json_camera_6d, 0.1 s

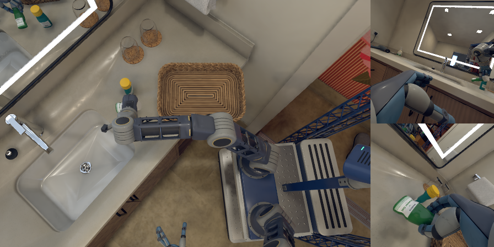R -215 -72 1039, 0 6 100, -4 -100 6, 29, tips 12 16 104, 20 58 105, 5 57 105, -8 36 47. L -50 392 986, -20 -85 48, 95 -5 30, 81, tips 13 10 103, 18 -89 104, 3 -89 105, -11 -90 102. Camera 1934, 0 -28 -96
{"right": {"position": [-0.215, -0.072, 1.039], "rotation": [-0.999, 0.038, -0.003, -0.038, -0.998, 0.059], "gripper": 0.029, "thumb": [0.012, 0.016, 0.104], "index": [0.020, 0.058, 0.105], "middle": [0.005, 0.057, 0.105], "ring": [-0.008, 0.036, 0.047]}, "left": {"position": [-0.050, 0.392, 0.986], "rotation": [0.232, -0.516, -0.824, 0.952, -0.053, 0.301], "gripper": 0.081, "thumb": [0.013, 0.010, 0.103], "index": [0.018, -0.089, 0.104], "middle": [0.003, -0.089, 0.105], "ring": [-0.011, -0.090, 0.102]}}

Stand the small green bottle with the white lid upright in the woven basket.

{"right": {"position": [-0.204, -0.076, 1.030], "rotation": [-0.984, 0.132, 0.119, -0.131, -0.991, 0.016], "gripper": 0.014, "thumb": [0.014, 0.040, 0.097], "index": [0.019, 0.048, 0.103], "middle": [0.005, 0.047, 0.102], "ring": [-0.008, 0.036, 0.047]}, "left": {"position": [-0.050, 0.392, 0.986], "rotation": [0.233, -0.517, -0.824, 0.952, -0.052, 0.302], "gripper": 0.081, "thumb": [0.013, 0.010, 0.103], "index": [0.018, -0.089, 0.104], "middle": [0.003, -0.089, 0.105], "ring": [-0.011, -0.090, 0.102]}}
